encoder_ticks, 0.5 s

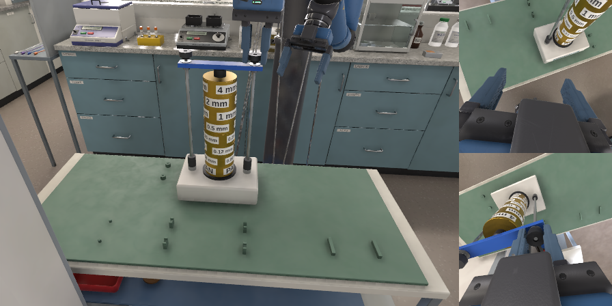R joints -34 61 46 0 -108 -163, 618 149 371, 0 0 -100, -29 96 0, 28. L joints -2 -13 140 0 -92 0, 440 200 292, 57 -3 -82, -5 -100 0, 94. Torso joints 832. Base. Camera 1199 414 547, -73 -40 -56, -50 87 2
1660,2745,2577,2047,824,196,28,2023,1903,3637,2053,1003,2044,94,832,0,0,2048

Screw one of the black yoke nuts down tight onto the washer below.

1659,2745,2574,2046,825,959,0,2023,1903,3637,2053,1003,2044,94,832,0,0,2048
